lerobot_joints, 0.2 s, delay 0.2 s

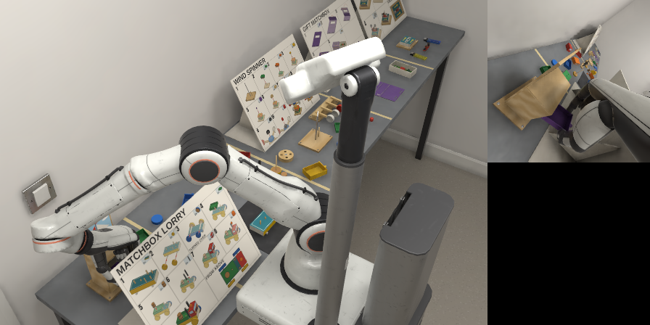R joints -41 40 84 -56 112 89, 482 275 117, -31 -1 -95, 9 -100 -1, 27, tips 21 33 176, 21 99 178, 9 64 90, -14 60 80, -31 59 73. Torso joints 585. Base. Camera -308 801 1279, 44 -61 -66, -82 -57 -2
{"j1.pos": -41.0, "j2.pos": 40.1, "j3.pos": 83.6, "j4.pos": -55.8, "j5.pos": 111.8, "j6.pos": 89.0, "grip.pos": 20, "thumb_x.pos": 21.5, "thumb_y.pos": 32.6, "thumb_z.pos": 176.2, "index_x.pos": 21.5, "index_y.pos": 98.8, "index_z.pos": 178.0, "middle_x.pos": 9.3, "middle_y.pos": 63.5, "middle_z.pos": 90.0, "ring_x.pos": -14.0, "ring_y.pos": 60.1, "ring_z.pos": 80.5, "little_x.pos": -31.2, "little_y.pos": 58.9, "little_z.pos": 72.9, "t1.pos": 584.5, "forward.pos": 0.0, "left.pos": 0.0, "turn_left.pos": 0.0}

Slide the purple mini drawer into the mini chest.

{"j1.pos": -41.9, "j2.pos": 37.9, "j3.pos": 87.4, "j4.pos": -54.1, "j5.pos": 105.2, "j6.pos": 99.8, "grip.pos": 9, "thumb_x.pos": 21.6, "thumb_y.pos": 38.5, "thumb_z.pos": 175.3, "index_x.pos": 21.6, "index_y.pos": 92.6, "index_z.pos": 177.0, "middle_x.pos": 9.3, "middle_y.pos": 63.2, "middle_z.pos": 90.3, "ring_x.pos": -14.4, "ring_y.pos": 59.5, "ring_z.pos": 80.6, "little_x.pos": -30.5, "little_y.pos": 58.9, "little_z.pos": 73.2, "t1.pos": 584.5, "forward.pos": 0.0, "left.pos": 0.0, "turn_left.pos": 0.0}
